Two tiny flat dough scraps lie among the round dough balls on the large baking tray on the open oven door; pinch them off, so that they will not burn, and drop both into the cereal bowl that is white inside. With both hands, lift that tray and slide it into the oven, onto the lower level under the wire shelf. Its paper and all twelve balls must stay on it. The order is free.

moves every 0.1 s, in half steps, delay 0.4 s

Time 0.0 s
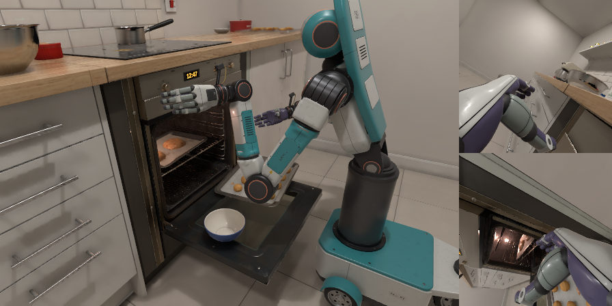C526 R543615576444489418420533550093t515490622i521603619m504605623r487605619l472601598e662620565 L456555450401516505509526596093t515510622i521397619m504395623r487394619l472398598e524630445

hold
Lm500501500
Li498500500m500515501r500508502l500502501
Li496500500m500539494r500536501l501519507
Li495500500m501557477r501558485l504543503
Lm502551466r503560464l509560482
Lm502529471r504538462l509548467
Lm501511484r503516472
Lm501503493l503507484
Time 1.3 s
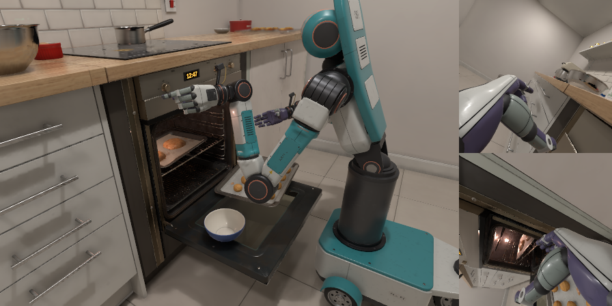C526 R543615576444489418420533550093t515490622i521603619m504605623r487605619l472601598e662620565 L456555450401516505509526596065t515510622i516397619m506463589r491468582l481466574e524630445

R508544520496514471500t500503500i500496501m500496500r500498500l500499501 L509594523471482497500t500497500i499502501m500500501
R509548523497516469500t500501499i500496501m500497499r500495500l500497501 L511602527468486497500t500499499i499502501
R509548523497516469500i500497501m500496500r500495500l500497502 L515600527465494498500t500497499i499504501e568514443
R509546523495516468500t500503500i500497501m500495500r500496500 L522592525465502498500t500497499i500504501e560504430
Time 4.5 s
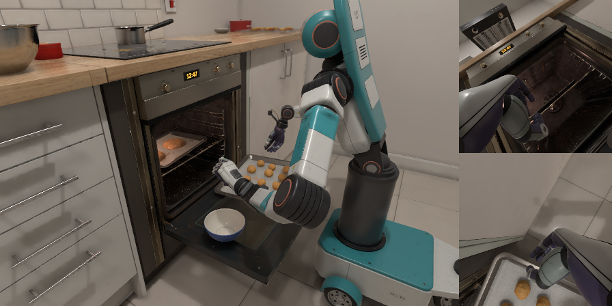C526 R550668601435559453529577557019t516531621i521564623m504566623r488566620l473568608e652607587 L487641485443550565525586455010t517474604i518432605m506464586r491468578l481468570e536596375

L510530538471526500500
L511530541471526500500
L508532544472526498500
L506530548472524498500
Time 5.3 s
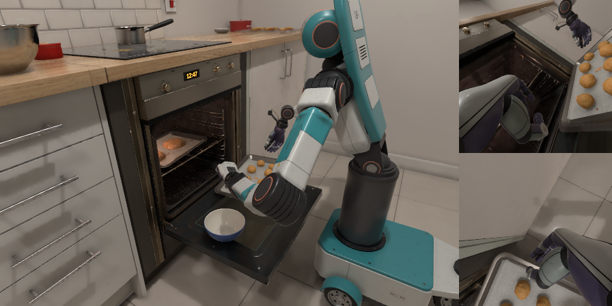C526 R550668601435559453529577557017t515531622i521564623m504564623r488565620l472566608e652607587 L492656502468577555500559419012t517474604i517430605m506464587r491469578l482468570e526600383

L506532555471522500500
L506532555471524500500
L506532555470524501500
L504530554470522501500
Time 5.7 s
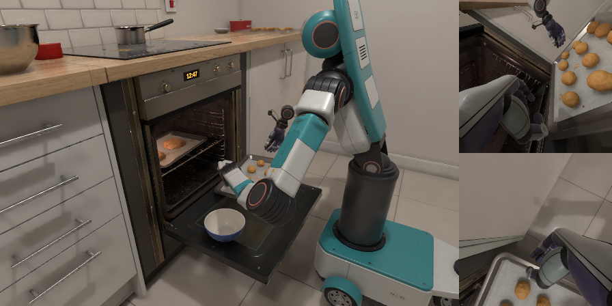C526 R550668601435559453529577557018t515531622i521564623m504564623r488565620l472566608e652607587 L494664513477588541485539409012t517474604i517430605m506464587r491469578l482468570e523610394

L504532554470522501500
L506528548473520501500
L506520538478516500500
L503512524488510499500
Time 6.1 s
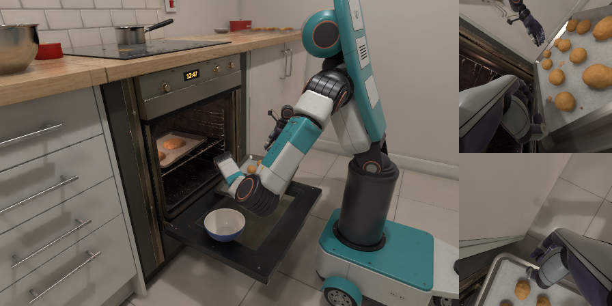C526 R550668601435559453529577557018t515531622i521564623m504564623r488565620l472566608e652607587 L495672525482595524469518407012t517474604i517430605m506464587r491469578l482468570e516617412

hold
hold
hold
hold
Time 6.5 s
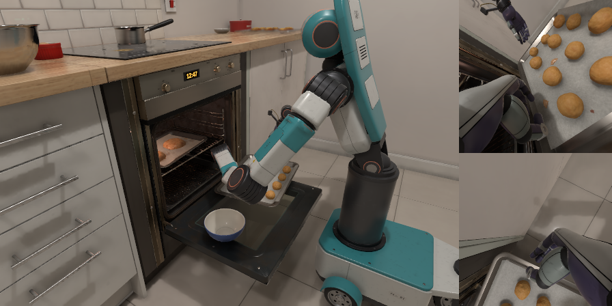C526 R550668601435559453529577557018t515531622i521564623m504564623r488565620l472566608e652607587 L496678534484598509456501410012t517474604i517430605m506464587r491469578l482468570e510620431

L509512508500504500500
L516524516500508500500
L513526513
L505522506499502502500
L503524502
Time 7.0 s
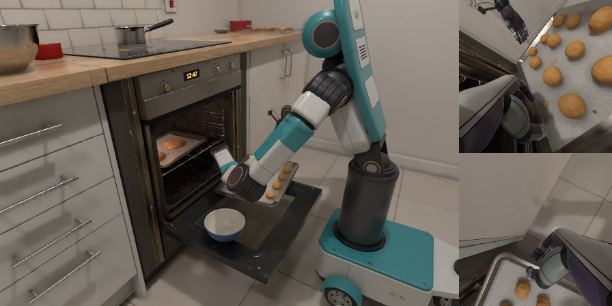C526 R550668601435559453529577557018t515531622i521564623m504564623r488565620l472566608e652607587 L496678534485598508455500411012t517474604i517430605m506464587r491469578l482468570e510620433

L500524500
hold
L499506497500500500500
L499506497
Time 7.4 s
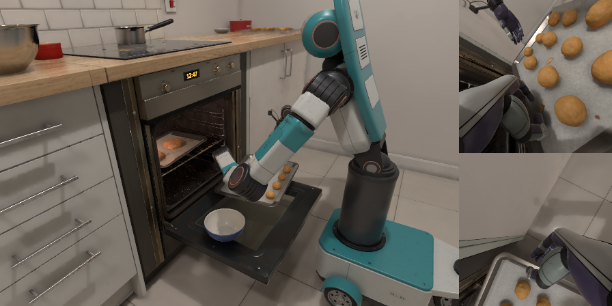C526 R550668601435559453529577557018t515531622i521564623m504564623r488565620l472566608e652607587 L499683537485598508452500412012t517474604i517430605m506464587r491469578l482468570e511621436

hold
Lt501498500i500500501
L499504497t500495500i500503501
L499502497
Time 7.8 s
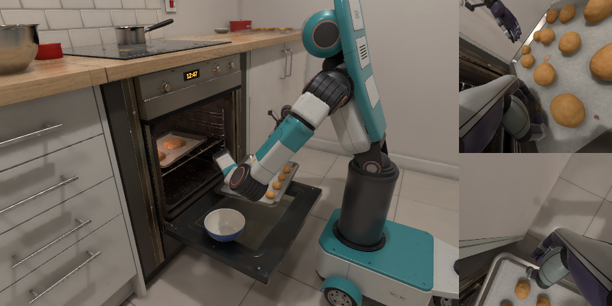C526 R550668601435559453529577557018t515531622i521564623m504564623r488565620l472566608e652607587 L499686537485598509452500412011t517474604i518431604m506464587r491469578l482468570e512622437

Lt500496500i500504501
Li500504500
Li500504500
Lt500498500i501504500
Lt500498500i501504500
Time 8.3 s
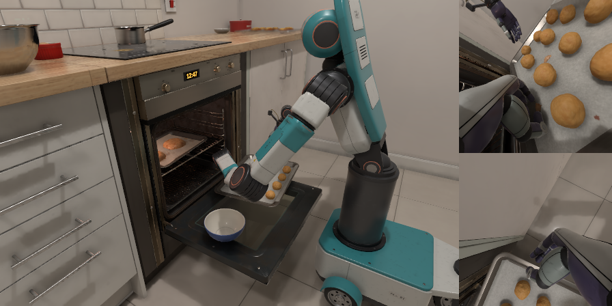C526 R550668601435559453529577557018t515531622i521564623m504564623r488565620l472566608e652607587 L499686537485598509452500412007t517470604i518433605m506464587r491469578l482468570e512622437

Lt500497500i501504500
Lt500497500i500504500
Lt500497500
Lt500497500i500501500
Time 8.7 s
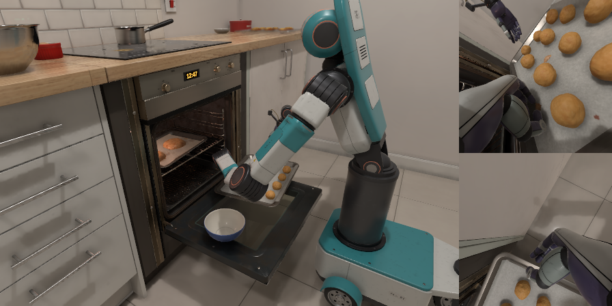C526 R550668601435559453529577557018t515531622i521564623m504564623r488565620l472566608e652607587 L499686537485598509452500412002t517468604i518437604m506464587r491469578l482468570e512622437

Lt501497498i501504498m500500499r500500498l501500499
Lt501492495i502509495m500501496r500501496l501500497
Lt501489493i502512493m500502496l502501496
Lt501493496i501507496m500502496r500501496l502501496
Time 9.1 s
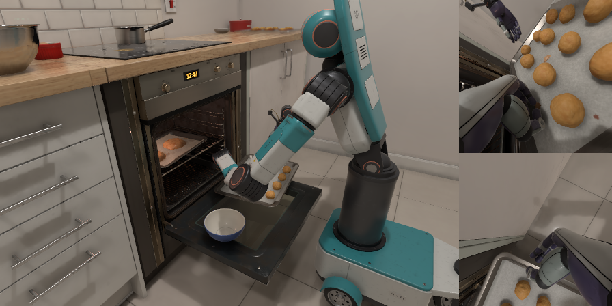C526 R550668601435559453529577557018t515531622i521564623m504564623r488565620l472566608e652607587 L499686537485598509452500412000t517464604i519442604m506464587r491469578l482468570e512622437

L501482498500498500500t500499500i500502500m500502496r500501496l502500496
L501454496503496499500t500500501i500500501m501501496r500501496l501501496
L498432492504494498500i500501500m501501496r500501496l501500497
L499420487504492498500m500500497r500501496l500500499
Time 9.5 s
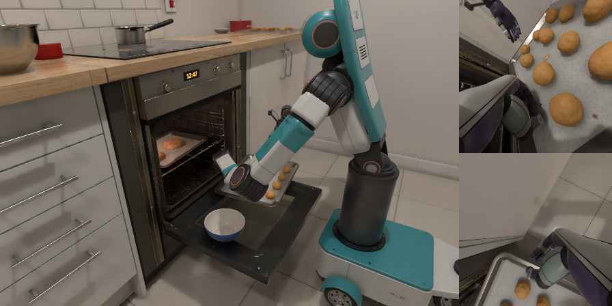C526 R550668601435559453529577557018t515531622i521564623m504564623r488565620l472566608e652607587 L499686537485598508452500412000t518459602i521448601m506465584r491469576l482468568e512622437

L497418476505486496500t500498500r500500497
L497424459508482496500t500499500m500499501r500500499l500500502
L494442438511476495500m500499502r500499501l500499503
L492464419513470492500i500501500m500499503r500499502l500499504
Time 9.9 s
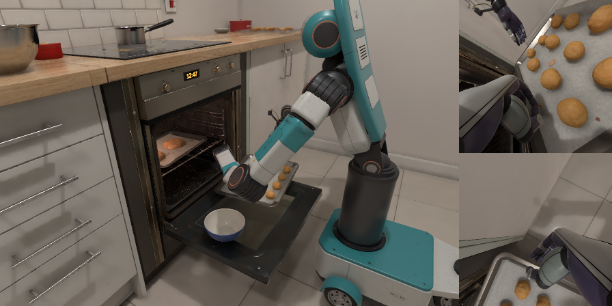C526 R550668601435559453529577557018t515531622i521564623m504564623r488565620l472566608e652607587 L499678536485598509454501411000t518460603i520447602m507467579r492470572l483469563e511620433

L490480408513468492500m500499503r500499502l500499504
L491488404515468493500t500500501m500499503r500500502
L491492404515468493500i500501499m500499503l500500503
L489496403515466493500r500500501
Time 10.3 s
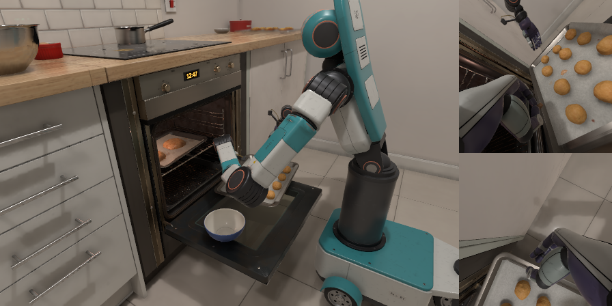C526 R550668601435559453529577557018t515531622i521564623m504564623r488565620l472566608e652607587 L498662527486598513467508406000t518459603i520447602m507466578r492470571l483469563e510616420

L489496403515466493500t500500499m500500502
L491494404515468493500r500500501l500499502
L490494408513468492500
L491494414512470494500m500499501e534430443
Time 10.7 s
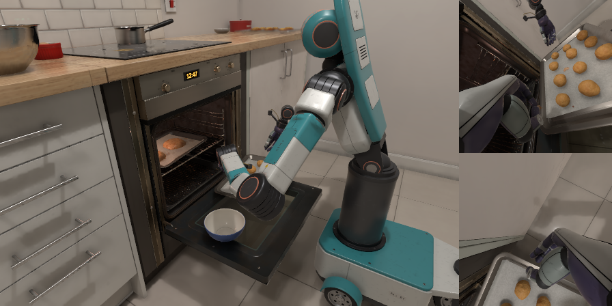C526 R550668601435559453529577557018t515531622i521564623m504564623r488565620l472566608e652607587 L496658507488597520491520402000t518460604i520447603m507465582r492470574l482469566e518607396

L491496418512472494500e540442452
L492500419512474494500
L492504417512472494500
L492510417511474495500
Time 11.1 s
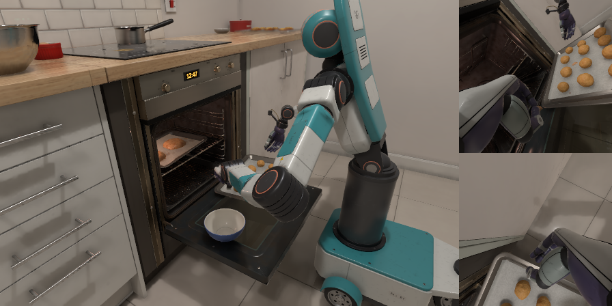C526 R550668601435559453529577557018t515531622i521564623m504564623r488565620l472566608e652607587 L494657487487595528517530406000t517460603i520447602m507465584r492470576l482468568e526592377

L491518418509476497500
L490528423507478497500
L493532429505480496500
L494530438505484496500
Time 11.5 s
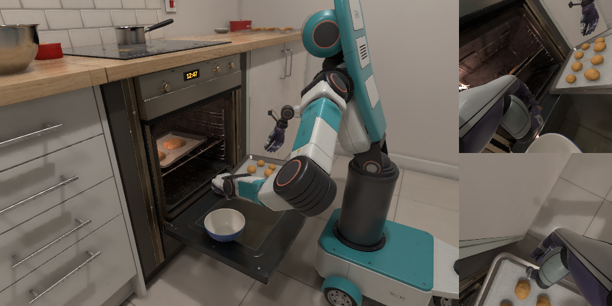C526 R550668601435559453529577557018t515531622i521564623m504564623r488565620l472566608e652607587 L492656470486593534537537415000t517460603i520447602m507464584r492470576l482468568e537581368

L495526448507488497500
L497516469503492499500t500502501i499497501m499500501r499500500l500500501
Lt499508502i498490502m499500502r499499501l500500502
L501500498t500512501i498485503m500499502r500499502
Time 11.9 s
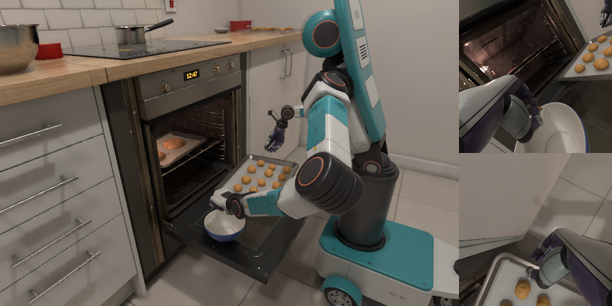C526 R550668601435559453529577557018t515531622i521564623m504564623r488565620l472566608e652607587 L491660455483591537550541423000t517460603i520447602m507464584r492470576l482468568e546578364

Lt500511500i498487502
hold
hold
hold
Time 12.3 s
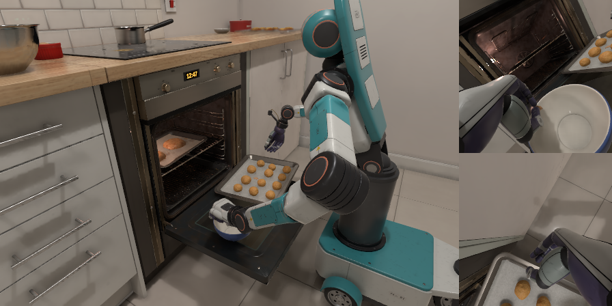C526 R550668601435559453529577557018t515531622i521564623m504564623r488565620l472566608e652607587 L490665446481590539556542429000t517463604i519444603m506464585r491469577l482468569e548577363

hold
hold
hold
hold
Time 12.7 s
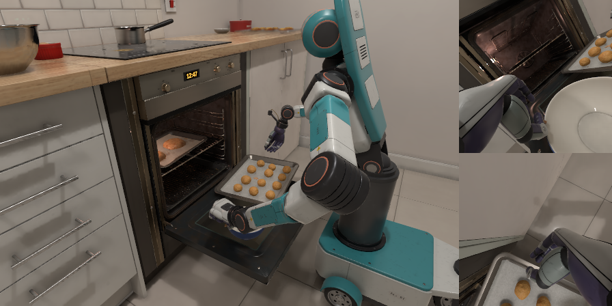C526 R550668601435559453529577557018t515531622i521564623m504564623r488565620l472566608e652607587 L490665446481590539556542429011t517473604i517431605m507463587r492469578l482468570e548577363

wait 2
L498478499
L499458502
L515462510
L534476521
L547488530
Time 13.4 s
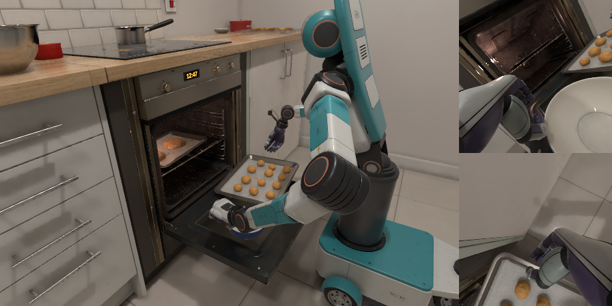C526 R550668601435559453529577557018t515531622i521564623m504564623r488565620l472566608e652607587 L490665446481590539556542429011t517474604i517431605m507463587r492469578l482468570e548577363

L554496537
L551500535
L541500528
L525500517
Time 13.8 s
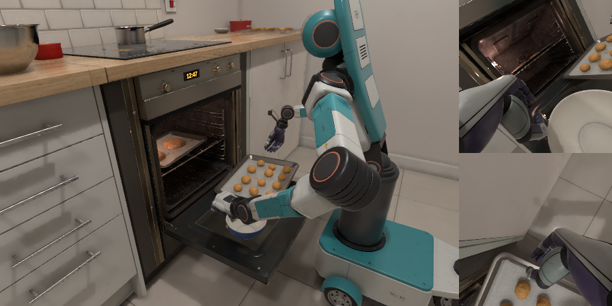C526 R550668601435559453529577557018t515531622i521564623m504564623r488565620l472566608e652607587 L493658448481590538556542429011t517474604i517431605m507463587r492469578l482468570e553574362

hold
hold
hold
L499502494501490496500
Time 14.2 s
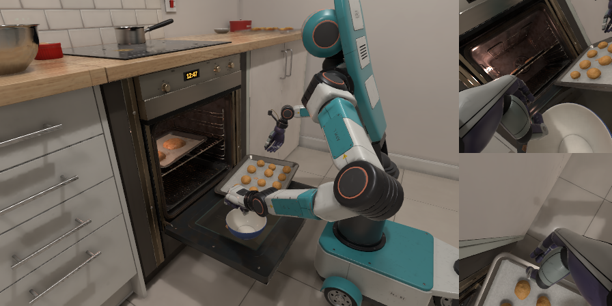C526 R550668601435559453529577557018t515531622i521564623m504564623r488565620l472566608e652607587 L504657456481590538556542429011t517474604i517431605m507463587r492469578l482468570e566583363

L494504491499480494500
L491504489497472493500
L490504486497466491500
L490504486498464489500
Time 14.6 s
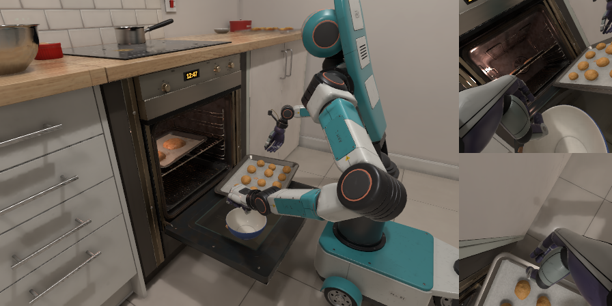C526 R550668601435559453529577557018t515531622i521564623m504564623r488565620l472566608e652607587 L505657456481590539556542429011t517474604i517431605m507463587r492469578l482468570e567583363

L490506486497464491500
L490504486497464491500
L490504486497464491500
L487506487497464491500
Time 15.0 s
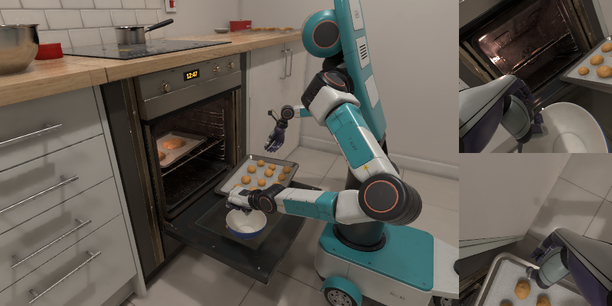C526 R550668601435559453529577557018t515531622i521564623m504564623r488565620l472566608e652607587 L503659454479592533572537441011t517474604i517431605m507463587r492469578l482468570e584594370

L489506488495464489500e532548570
L489506488495464489500e514534551
L487506487497464491500e505530542
L489506485497464491500e498528538
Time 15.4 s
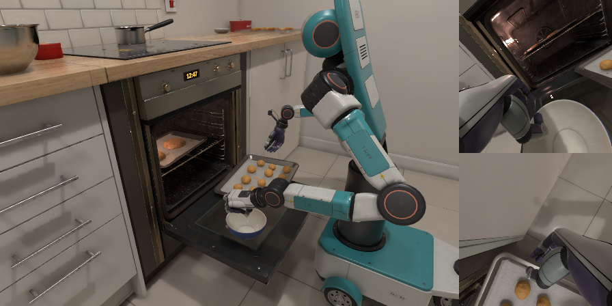C526 R550668601435559453529577557018t515531622i521564623m504564623r488565620l472566608e652607587 L501660450478594526588530463011t517474604i517431605m507463587r492469578l482468570e602609388

L489506488497464491500e490528532
L489504488497464491500e483526525
L487504487495464489500e475526519
L487504487495466489500e469524513
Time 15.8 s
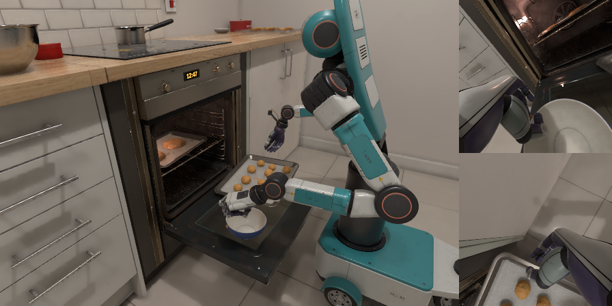C526 R550668601435559453529577557018t515531622i521564623m504564623r488565620l472566608e652607587 L499661448480596519596523484011t517474604i517431605m507463587r492469578l482468570e606617400

L487506487497466491500e463520504
L491506489498472492500e463516497
L494502491497480493500e468510493
L496500495498488496500e481506496
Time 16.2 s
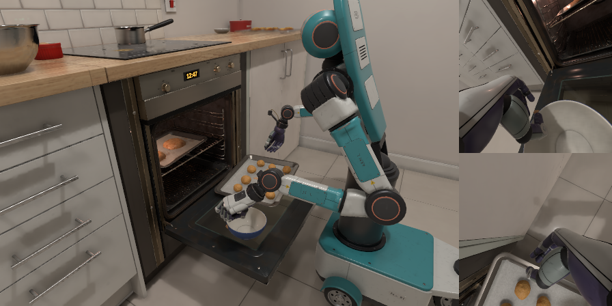C526 R550668601435559453529577557018t515531622i521564623m504564623r488565620l472566608e652607587 L496663444484598510598515515011t517474604i517431605m507463587r492469578l482468570e602623406

hold
hold
hold
L500512500e492494483
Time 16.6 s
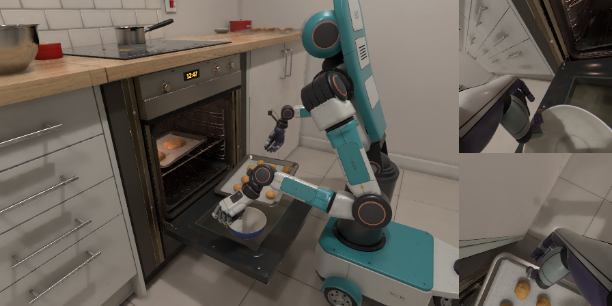C526 R550668601435559453529577557018t515531622i521564623m504564623r488565620l472566608e652607587 L494664441488599506593509535011t517474604i517431605m507463587r492469578l482468570e595626406

L500524500e486488471
L501528498e492492483
L501526498e501498496
L502516501
